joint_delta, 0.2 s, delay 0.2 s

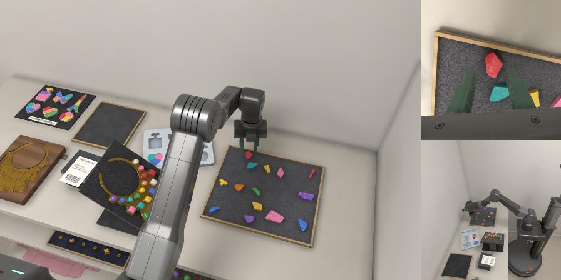R joints 3 65 48 0 67 -20, 738 -95 57, -1 0 -100, 29 -96 -1, 38. Torso joints 509. Base. Camera -178 -249 1084, 65 21 -73, 29 -96 -2

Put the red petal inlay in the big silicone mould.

R504507493499498492500 B500500500
